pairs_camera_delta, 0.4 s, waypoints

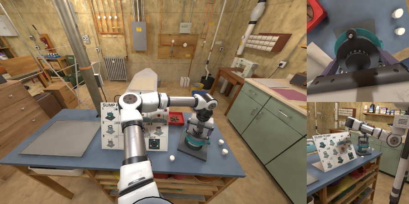R 264 183 617, 1 82 57, 91 23 -35, 106. Base. Camera 629, 0 -82 -57

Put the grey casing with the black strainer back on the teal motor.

position x=+0 y=+0 z=+0 rotation rx=+0.0 ry=-0.3 rz=+0.4 grip=+4 | base forward=+0 left=+0 turn_left=+0.0
